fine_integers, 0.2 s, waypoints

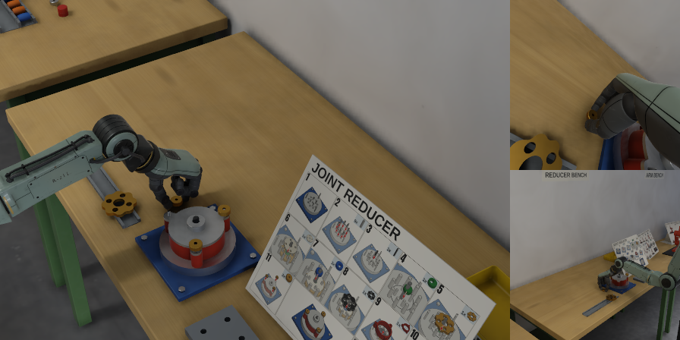R 507 385 839, 0 0 -100, 76 65 -1, 11, tips 20 35 149, 21 77 150, 8 54 76, -14 51 67. Base. Camera 845 -795 1975, -11 75 -66, 99 14 0
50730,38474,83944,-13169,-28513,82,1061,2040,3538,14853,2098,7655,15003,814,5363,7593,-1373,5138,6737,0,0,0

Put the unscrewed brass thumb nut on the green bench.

50729,38437,83904,-13178,-28513,79,1037,2062,3552,14839,2117,7732,15018,809,5379,7646,-1368,5053,6785,1,0,0
